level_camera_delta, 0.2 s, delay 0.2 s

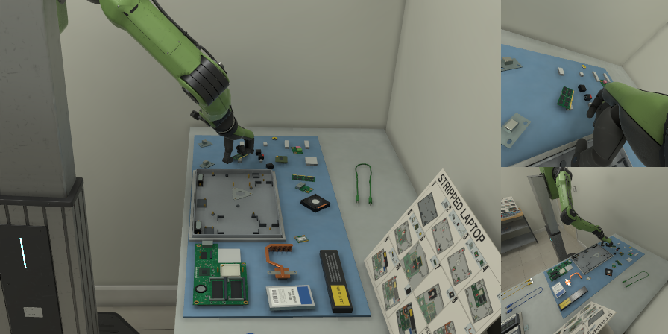R -5 931 1677, 3 100 -1, 67 -1 75, 24, tips 16 19 107, 16 73 108, 6 43 74, -10 40 66. Base. Camera 978, 2 49 87, 100 -4 0

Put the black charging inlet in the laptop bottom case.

R547505544503553498494t500502498i501493498m500500499r500500499
